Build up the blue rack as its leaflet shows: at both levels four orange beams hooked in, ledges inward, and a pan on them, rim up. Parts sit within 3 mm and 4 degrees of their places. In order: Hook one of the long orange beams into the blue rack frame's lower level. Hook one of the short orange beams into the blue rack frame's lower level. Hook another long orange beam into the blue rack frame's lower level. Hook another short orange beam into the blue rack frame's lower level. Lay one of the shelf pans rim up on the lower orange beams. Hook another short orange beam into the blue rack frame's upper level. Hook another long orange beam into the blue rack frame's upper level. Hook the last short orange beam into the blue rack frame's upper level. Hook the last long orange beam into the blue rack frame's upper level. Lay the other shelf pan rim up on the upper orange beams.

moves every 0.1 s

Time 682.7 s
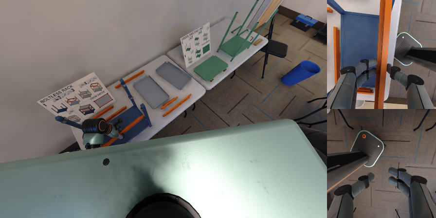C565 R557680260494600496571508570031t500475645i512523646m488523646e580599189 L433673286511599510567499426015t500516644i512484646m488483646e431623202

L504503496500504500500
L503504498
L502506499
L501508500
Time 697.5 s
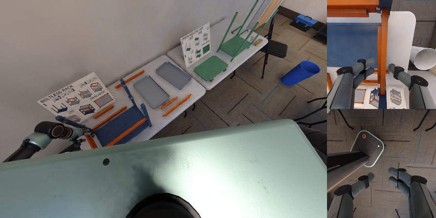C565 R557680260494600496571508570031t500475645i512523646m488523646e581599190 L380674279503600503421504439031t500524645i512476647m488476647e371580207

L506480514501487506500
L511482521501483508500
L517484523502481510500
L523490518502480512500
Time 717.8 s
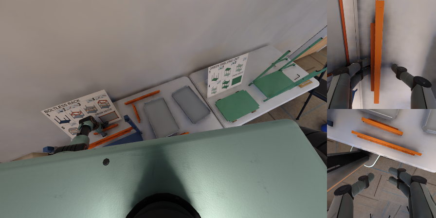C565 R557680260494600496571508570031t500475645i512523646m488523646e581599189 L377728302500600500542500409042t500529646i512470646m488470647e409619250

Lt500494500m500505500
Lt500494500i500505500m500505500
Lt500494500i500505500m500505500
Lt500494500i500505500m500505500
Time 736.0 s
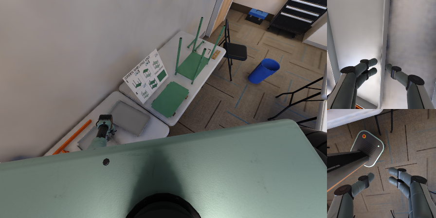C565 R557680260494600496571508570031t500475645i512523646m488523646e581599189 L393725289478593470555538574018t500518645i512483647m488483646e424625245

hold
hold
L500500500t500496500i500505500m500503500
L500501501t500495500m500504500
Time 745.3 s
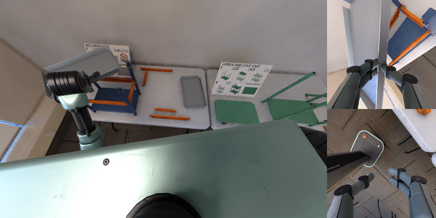C565 R557680260494600496571508570031t500475645i512523646m488523646e581599189 L405610335464573558539569439000t500506644i512491648m488490647e430625247

L496500506502508501500
L492501510501513501500
L489502512501516500500
L486501511501517500500
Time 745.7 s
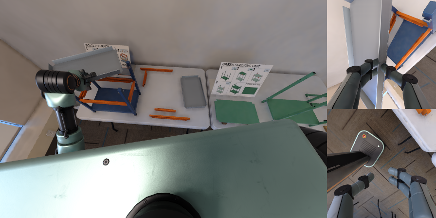C565 R557680260494600496571508570031t500475645i512523646m488523646e581599189 L402612340476573563526568432000t500506644i512491648m488490647e411621243

L485500509501517500500
L485501508501517500500
L485502506501517500500
L484504503502517500500
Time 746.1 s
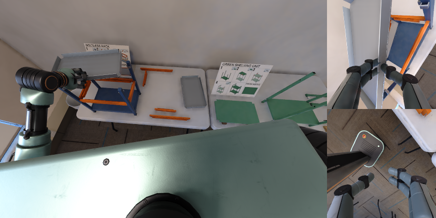C565 R557680260494600496571508570031t500475645i512523646m488523646e581599189 L395614345493575566508567426000t500506644i512491648m488490647e388607237

L483506501502516500500
L485506499501513500500
L489504499502509500500
L495501499502505501500
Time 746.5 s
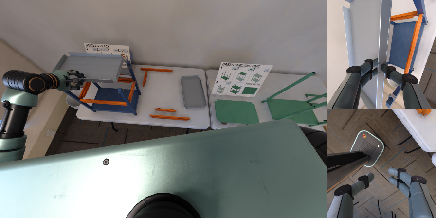C565 R558680260494600496571508570031t500475645i512523646m488523646e581599189 L389618345505575566496566425000t500506644i512491648m488490647e377596231

hold
L502497499502500500500
hold
L501497499
hold
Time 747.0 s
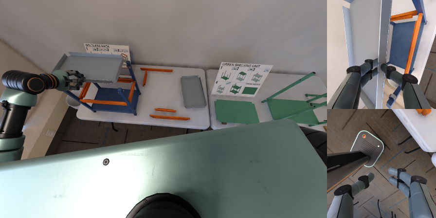C565 R557680260494600496571508570031t500475645i512523646m488523646e581599189 L389618345505575566495566425000t500506644i512491648m488490647e376595230

hold
L502496499503500499500
L503496498
hold
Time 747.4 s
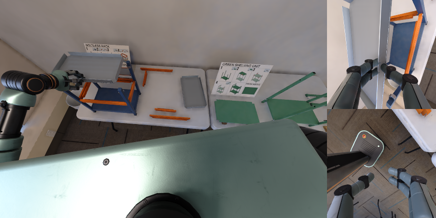C565 R557680260494600496571508570031t500475645i512523646m488523646e581599189 L389617345506575566496566425000t500506644i512491648m488490647e375594230

hold
hold
L502505502501500501500
L501514504500500501500
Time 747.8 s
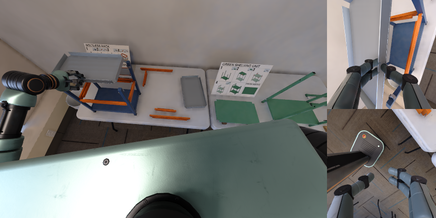C565 R557680260494600496571508570031t500475645i512523646m488523646e581599189 L389619345506575566495566425000t500506644i512491648m488490647e376596231

L501518503
L501518501
L501519499
L502519497
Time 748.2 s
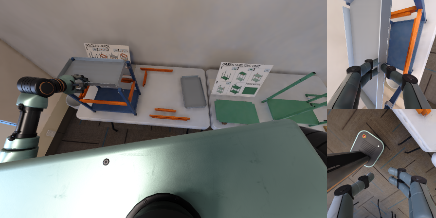C565 R557680260494600496571508570031t500475645i512523646m488523646e581599189 L389628346505576565495565424000t500506644i512491648m488490647e382602231

L502519498
L502518499
L501518499
L502521499
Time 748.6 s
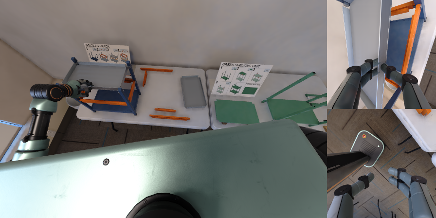C565 R557680260494600496571508570031t500475645i512523646m488523646e581599189 L389638346505576565495565424000t500507644i512491648m488490647e386607230

L501526498
L501531498
L501534498
L502533499
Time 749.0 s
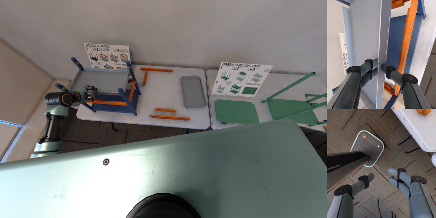C565 R557680260494600496571508570031t500475645i512523646m488523646e581599189 L389652346506576565495565424000t500507645i512491648m488490647e394613229

L502522499501500499500
L502514499500500498500
L502506499499500498500
L502502499498499498500
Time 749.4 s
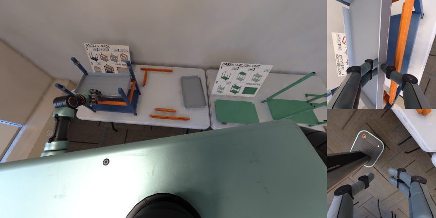C565 R557680260494600496571508570031t500475645i512523646m488523646e581599189 L389661346507578562496563422000t500507645i512491648m488490647e397615231

L502499498
Lm500526483
L501497499
L501497499
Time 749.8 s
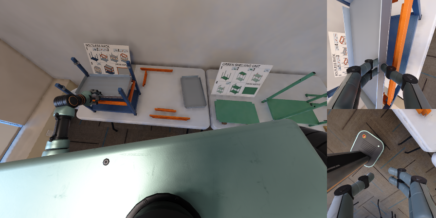C565 R557680260494600496571508570031t500475645i512523646m488523646e581599189 L389662346507579561498561421000t500507645i512491648m488490647e398616232

L501498499
L500504498502501500500
L500509498
L500510499
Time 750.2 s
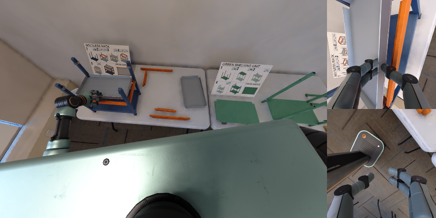C565 R557680260494600496571508570031t500475645i512523646m488523646e581599189 L389664346508579561497561421000t500507645i512491648m488490647e399616232

L501508499
L500503499
L498500499
L497499499
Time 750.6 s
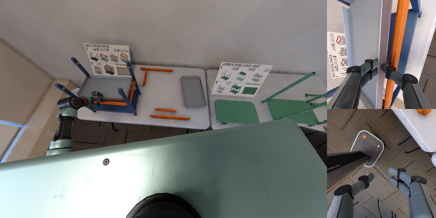C565 R557680260494600496571508570031t500475645i512523646m488523646e581599189 L388667346508579561497561421000t500507645i512491648m488490647e400617233

L499500498
L500501498501500501500
L502502499501500502500
L503501500502500502500
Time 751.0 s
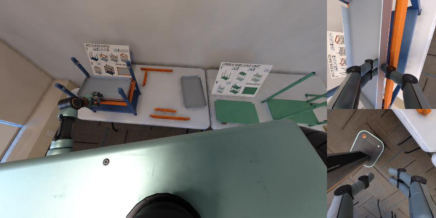C565 R557680260494600496571508570031t500475645i512523646m488523646e581599189 L388669346507579561496561421000t500507645i512491648m488490647e400617233

L503501501
L503501501
L503500502
L502502501
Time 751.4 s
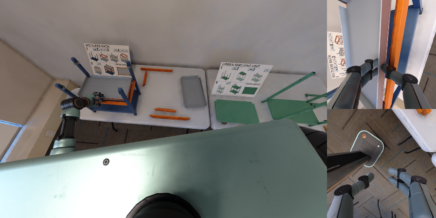C565 R557680260494600496571508570031t500475645i512523646m488523646e581599189 L389670347506579561495561421000t500507645i512491648m488491646e402618234

L501504499501500501500
L500504498500500501500
L501503497498500500500
L501502497494500500500
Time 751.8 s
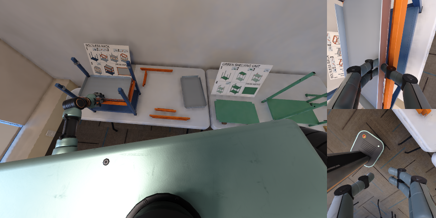C565 R557680260494600496571508570031t500475645i512523646m488523646e581599189 L389673347505580560495560420000t500507645i512492647m488491646e403618235

L501501498489500501500
L500500500485500502500
L501500500485500501500
L501500499490500500500t500482492i500526484m500523486
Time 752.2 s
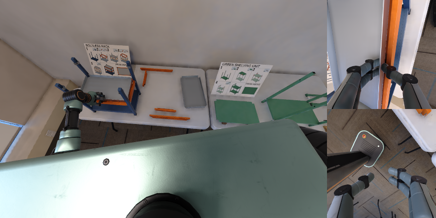C565 R557680260494600496571508570031t500475645i512523646m488523646e581599189 L389673347504590543494543410000t500507645i512493646m488492645e405618245

hold
hold
hold
L500500498504500500500
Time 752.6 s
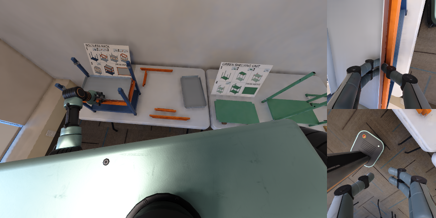C565 R557680260494600496571508570031t500475645i512523646m488523646e581599189 L389673347504592539494540408000t500507645i512493646m488493645e406618247

L500498498508501500500
L500496498510501499500
L500495499511500499500
L500493500512500500500
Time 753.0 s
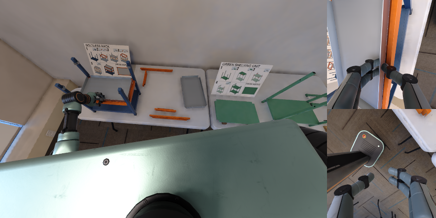C565 R557680260494600496571508570031t500475645i512523646m488523646e581599189 L389673346505586550493550414000t500507645i512493647m488492645e404618240

L501492500512500500500
L501492499511501499500
L501492499510501499500
L501486498507500499500
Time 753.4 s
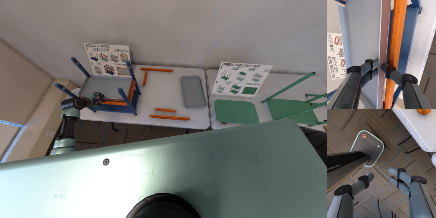C565 R557680260494600496571508570031t500475645i512523646m488523646e581599189 L389670347506578562493562422000t500507645i512492647m488491646e402618233

L502480496504500498500
L502477496502500498500
L502479496502500498500
L502487497502500498500
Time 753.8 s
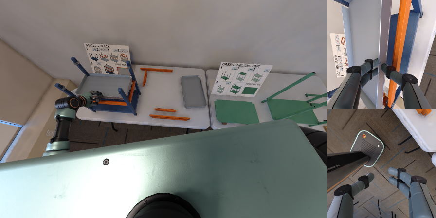C565 R557680260494600496571508570031t500475645i512523646m488523646e581599189 L389663346508577563495564423000t500507645i512491648m488490647e398615230

hold
L501497499
hold
L501498499
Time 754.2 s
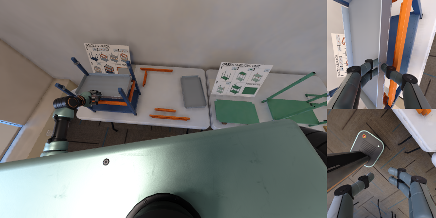C565 R557680260494600496571508570031t500475645i512523646m488523646e581599189 L389662346509577563496564423000t500507645i512491648m488490647e397615230

L501502499500500500500
L501506500497500500500
L501507500
L501506499
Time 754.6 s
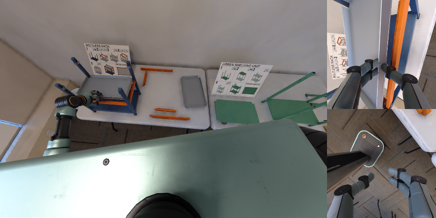C565 R557680260494600496571508570031t500475645i512523646m488523646e581599189 L389665346509580560496560420000t500507645i512491648m488490647e399616233

L499504499
L498501498
L498498498
L499499498502500501500
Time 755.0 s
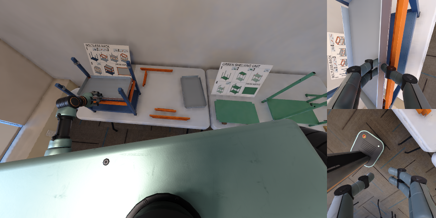C565 R557680260494600496571508570031t500475645i512523646m488523646e581599189 L388667346509580560496560420000t500507645i512491648m488490647e399616233

L500501499502500502500
L502501499502500502500
L502501500502500502500
L503501501
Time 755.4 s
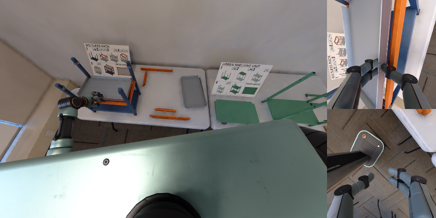C565 R557680260494600496571508570031t500475645i512523646m488523646e581599189 L388669346507580559494560420000t500507645i512491648m488490647e400617233

L503500502
L502500503
L502501502
L502503501
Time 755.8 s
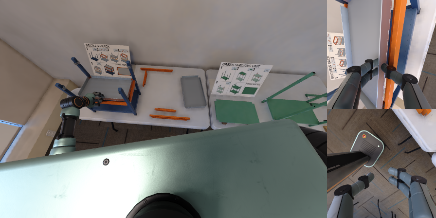C565 R557680260494600496571508570031t500475645i512523646m488523646e581599190 L389670347506580560494560420000t500507645i512491648m488491647e402618235

L502504500
L502503500500500500500
L502501501494500501500
L501500501489500501500
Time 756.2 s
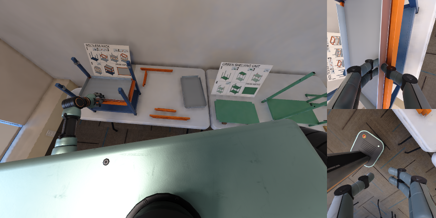C565 R557680260494600496571507570031t500475645i512523646m488523646e581599190 L389672347506583556493556418000t500507645i512492647m488491646e403618237

L502499501486500501500
L502499501485500501500
L502499500490500501500
L501498499
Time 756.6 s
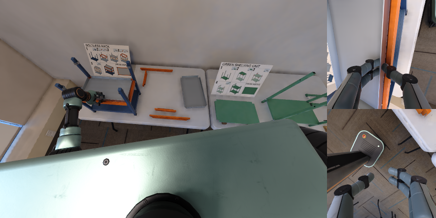C565 R557680260494600496571508570031t500475645i512523646m488523646e581599189 L389673347504592539493540408000t500508646i512493647m488493645e405618246

hold
hold
L501501499499500500500t500490496i500514493m500512494
Lt500501500i500501500m500501500
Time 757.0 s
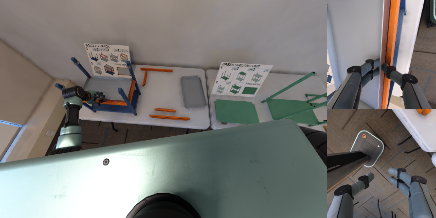C565 R557680260494600496571508570031t500475645i512523646m488523646e581599189 L389673347504592538492538408000t500508645i512493647m488492645e406618248

Lt500502500i500499500m500499500
L501499499t500503500i500498499m500498499
L501496499t500504500i500497499m500497499
L500493499t500509500i500492499m500492500
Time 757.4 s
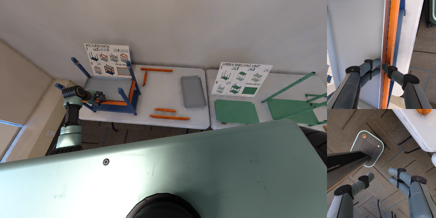C565 R557680260494600496571508570031t500475645i512523646m488523646e581599189 L389672347504592538492538408004t500511646i512490647m488490645e406618248

L500487499t500516500i500484500m500484501
L501483499t500513500i500487500m500488501
L501479499t500508500
L501478497t500502500
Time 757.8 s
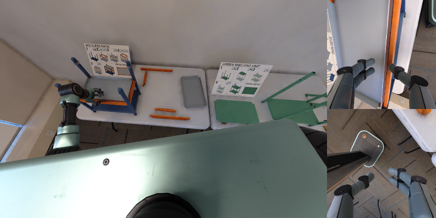C565 R557680260494600496571508570031t500475645i512523646m488523646e581599189 L389666347504592538493538408031t500525646i512477646m488477646e404617247

L506485490498500500500
L513496480496498499500
L521504468496497498500
L528511458495497498500
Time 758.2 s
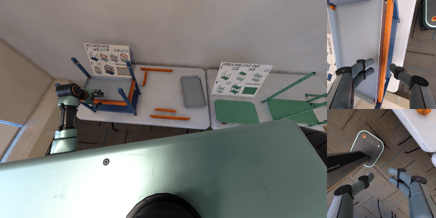C565 R557680260494600495571508570031t500475645i512523646m488523646e581599189 L394663338504594534495534406032t500525646i512476646m488476646e403618240

L531515454495497499500
L532518454495497498500
L531522455494497498500
L530527457493497498500
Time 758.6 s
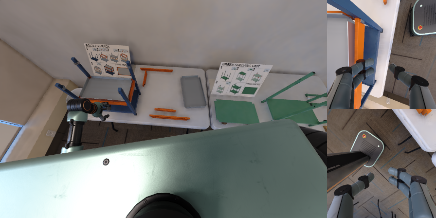C565 R557680260494600496571508570031t500475645i512523646m488523646e581599190 L407672318505596527501527404032t500525646i512476646m488476646e410622224

L527534464492497496500
L525541469491498496500
L523542473490498496500
L520539476490498496500
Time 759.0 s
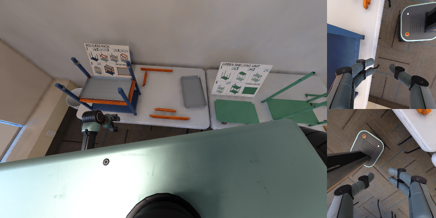C565 R557680260494600496571508570031t500475645i512523646m488523646e581599190 L418688304509599514505514401032t500525646i512476646m488476646e422625217

L515530481492498496500
L510519488495498497500
L505510494
hold
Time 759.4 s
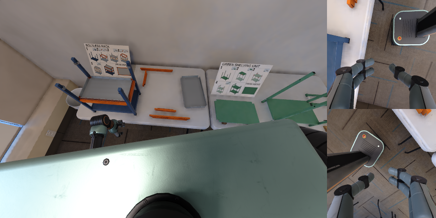C565 R557680260494600496571508570031t500475645i512523646m488523646e581599189 L423698298513599506509505401032t500525646i512476646m488476646e426626217

hold
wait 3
L499500500
L498500500
L499500500
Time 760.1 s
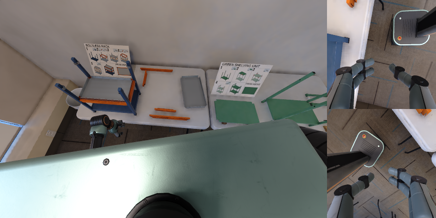C565 R557680260494600496571508570031t500475645i512523646m488523646e581599190 L423698298513599506508505401032t500525646i512476646m488476646e426626217

hold
hold
hold
B501494497
B503483491
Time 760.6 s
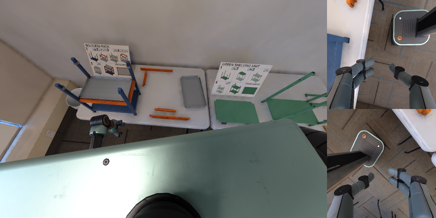C565 R558680260494600496571507570031t500475645i512523646m488523646e582599190 L423698298513599507508505401032t500525646i512476646m488476646e427626217

B506470485
B508460479
B509450474
B510442470
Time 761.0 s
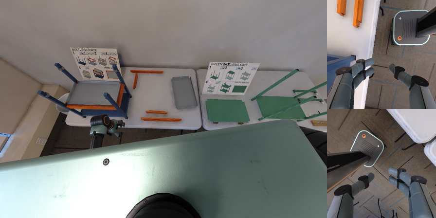C565 R558680261494600496571507570031t500475645i512523646m488523646e583599190 L424698298513599507508505401032t500525646i512476646m488476646e428626217

B511439469
B511437467
B510438467
B510443470
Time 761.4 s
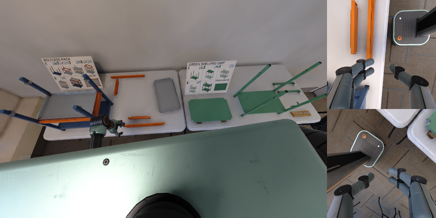C565 R557680260493600496571508570031t500475645i512523646m488523646e580599189 L423698298513599506508505400032t500525646i512476646m488476646e426626216

B510447472
B508455476
B506465482
B504477488
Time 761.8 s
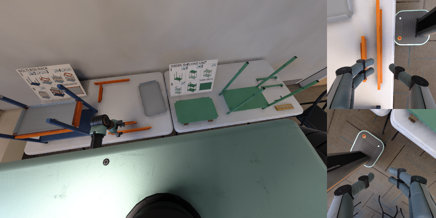C565 R556681260493600495571508570031t500475645i512523646m488523646e579599189 L422698297512599506508505400032t500525646i512476646m488476646e424626216

B502489494
hold
hold
hold
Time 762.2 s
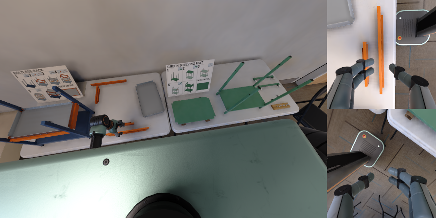C565 R557680260494600496571508570031t500475645i512523646m488523646e580599189 L423698298513599506508505401032t500525646i512476646m488476646e426626217

hold
hold
hold
hold
